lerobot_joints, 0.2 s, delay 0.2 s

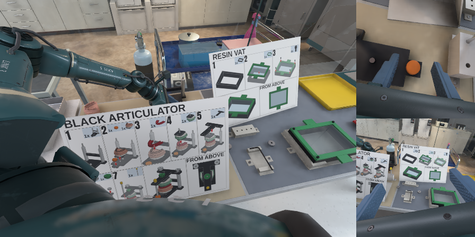R joints -49 48 81 144 -47 55 -54, 289 -279 1264, 67 72 -18, 73 -59 35, 110. L joints 87 66 -124 87 -36 20 -69, 525 330 913, 48 -50 -72, -71 -70 1, 56. Torso joints 482. Base. Head 33 47. Camera 96 43 1409, 57 37 -74, 55 -84 0
{"right_j1.pos": -48.7, "right_j2.pos": 48.2, "right_j3.pos": 81.2, "right_j4.pos": 143.6, "right_j5.pos": -47.0, "right_j6.pos": 54.8, "right_j7.pos": -53.7, "right_grip.pos": 100, "left_j1.pos": 87.4, "left_j2.pos": 65.6, "left_j3.pos": -123.8, "left_j4.pos": 87.4, "left_j5.pos": -35.7, "left_j6.pos": 20.4, "left_j7.pos": -69.2, "left_grip.pos": 51, "t1.pos": 482.5, "forward.pos": 0.0, "left.pos": 0.0, "turn_left.pos": 0.0, "pan.pos": 33.1, "tilt.pos": 47.5}

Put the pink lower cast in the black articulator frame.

{"right_j1.pos": -48.7, "right_j2.pos": 48.3, "right_j3.pos": 81.3, "right_j4.pos": 143.5, "right_j5.pos": -47.0, "right_j6.pos": 54.8, "right_j7.pos": -53.5, "right_grip.pos": 100, "left_j1.pos": 98.9, "left_j2.pos": 77.0, "left_j3.pos": -125.9, "left_j4.pos": 93.0, "left_j5.pos": -58.4, "left_j6.pos": 32.5, "left_j7.pos": -48.7, "left_grip.pos": 87, "t1.pos": 481.4, "forward.pos": -0.1, "left.pos": -0.2, "turn_left.pos": 0.0, "pan.pos": 33.0, "tilt.pos": 47.4}
